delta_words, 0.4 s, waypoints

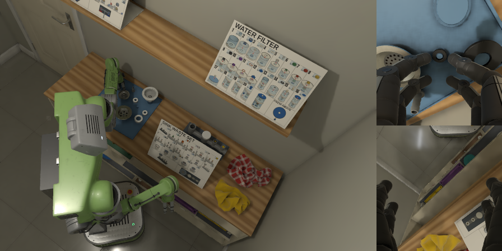R 64 1584 377, 0 100 0, -19 0 98, 126, tips 18 -74 147, 18 74 147, -18 74 147, -18 -74 147. L -281 1740 1210, 14 99 4, -25 0 97, 22, tips 19 19 147, 18 -19 147, -18 -19 147, -18 19 147. Base. Camera 1775, 10 88 46, 99 -12 0

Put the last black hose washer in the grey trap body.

R right 0i500500500m500500500 L down 1 tipaway 0 close 7t500494500i500506500m500505500r500495500 B500500500
